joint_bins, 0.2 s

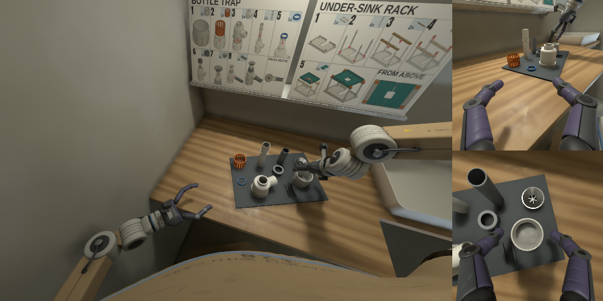R joints 91 60 -123 121 -51 -41 -112, 380 -388 96, 43 -13 -89, -28 -96 0, 81, tips 0 -50 146, 0 47 147. L joints -10 12 -6 92 -54 5 87, 331 57 82, 47 -87 -16, -88 -48 -1, 86, tips 0 52 146, 0 -51 147. Torso joints 574. Base. Camera 92 -11 638, 63 -8 -77, -12 -99 0

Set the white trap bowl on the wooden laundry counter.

128 128 128 128 128 128 128 164 128 128 128 128 128 128 136 126 123 101 134 138 115 178 128 128 128 128 128 128 128 128 128 128
